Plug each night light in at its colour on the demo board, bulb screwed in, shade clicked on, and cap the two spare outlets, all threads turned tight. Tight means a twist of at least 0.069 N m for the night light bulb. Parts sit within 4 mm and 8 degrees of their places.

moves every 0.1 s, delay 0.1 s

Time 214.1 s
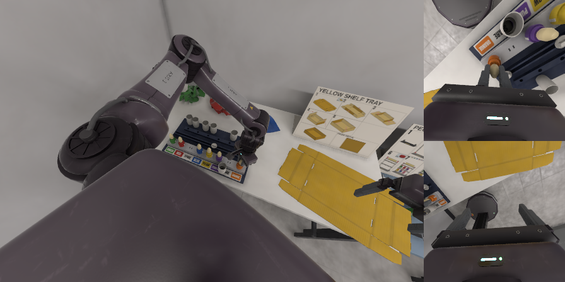C557 R608604260500600500572500430110e605515188 L533664321500600500480500598019e477551345 E544557

L499501499500559500500e503499500
Re501500503 L499501499500558500500e500503500
L499501499500558500500e502501500
Re501501503 L499501499500557500500e501503500
L499501499500554500500
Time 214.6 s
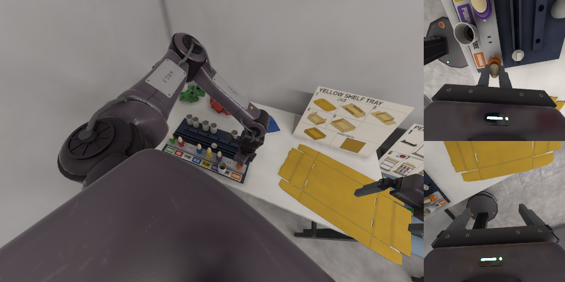C557 R608604260500600500572500430110e605515188 L532664321500600500579500561019e477550345 E544557

L499501499500547500500
L499501499500529500500
hold
hold
hold
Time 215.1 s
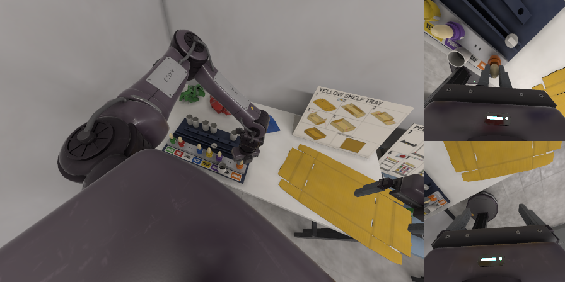C557 R608604260500600500572500430110e605515188 L533664321500600500598500520019e479548345 E544557

L499499500500500500500
hold
hold
hold
L499499500500500500512
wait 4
